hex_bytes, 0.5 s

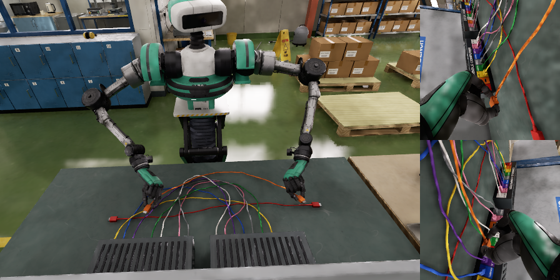R -258 717 572, -20 71 -67, 96 -1 -29, 8, tips 16 30 125, 15 61 126, 7 45 63, -10 43 56, -22 42 50. L 324 715 594, 28 71 -65, 92 0 40, 8, tips 18 -31 124, 16 -62 125, 7 -45 62, -10 -43 56, -22 -42 51. Base. Camera 795, -2 59 81, 100 3 0

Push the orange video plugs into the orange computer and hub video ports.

74FB9D99266980C65DFFF8028247E680F7D87EF80080080080080080080080080077A3D6960A007EE9FBFFF80080080080180F7FA800800800800800800800800800800800800
